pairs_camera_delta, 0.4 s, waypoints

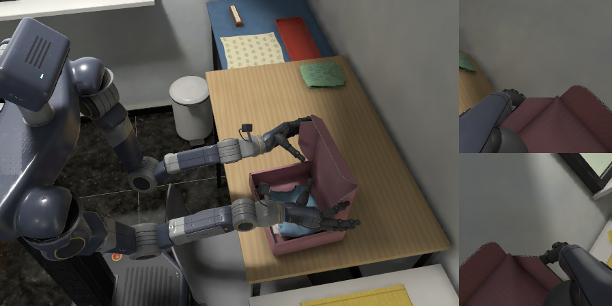R 268 113 1079, 75 -47 47, 66 52 -54, 96, tips 15 -19 121, 21 98 126, 4 147 108, -17 140 103, -36 120 90. L 235 -33 1200, 92 33 -20, -38 77 -51, 96, tips 16 18 121, 23 -103 123, 4 -147 108, -17 -139 103, -36 -121 89. Base. Camera 1996, -1 -63 -78

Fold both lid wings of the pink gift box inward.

R: position x=+0 y=+0 z=+0 thumb thumb_x=+0 thumb_y=+1 thumb_z=+0 index index_x=+0 index_y=-4 index_z=+1 middle middle_x=+0 middle_y=-1 middle_z=+0 ring ring_x=+0 ring_y=+0 ring_z=+0 little little_x=-1 little_y=+3 little_z=-3 | L: position x=+0 y=+0 z=-1 rotation rx=+0.1 ry=+0.0 rz=+0.0 grip=-1 thumb thumb_x=+0 thumb_y=+0 thumb_z=+0 index index_x=-2 index_y=+12 index_z=+4 middle middle_x=+0 middle_y=+0 middle_z=+0 ring ring_x=+0 ring_y=+0 ring_z=+0 little little_x=+0 little_y=+0 little_z=+0 | base forward=+0 left=+0 turn_left=+0.0
